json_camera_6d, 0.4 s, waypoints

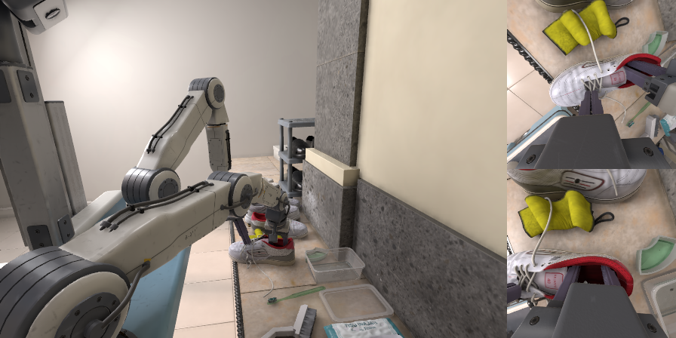R 94 300 935, 10 83 54, 95 8 -30, 39. L -25 263 922, 36 91 20, 85 -24 -46, 1. Camera 579, -3 -96 -27
{"right": {"position": [0.094, 0.300, 0.935], "rotation": [0.295, -0.547, 0.783, 0.950, 0.083, -0.300], "gripper": 0.039}, "left": {"position": [-0.025, 0.263, 0.922], "rotation": [0.373, -0.334, 0.866, 0.855, -0.240, -0.460], "gripper": 0.001}}

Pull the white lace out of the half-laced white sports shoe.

{"right": {"position": [0.096, 0.306, 0.937], "rotation": [0.301, -0.555, 0.775, 0.949, 0.095, -0.301], "gripper": 0.041}, "left": {"position": [-0.046, 0.273, 0.874], "rotation": [0.499, -0.146, 0.854, 0.828, -0.208, -0.520], "gripper": 0.000}}
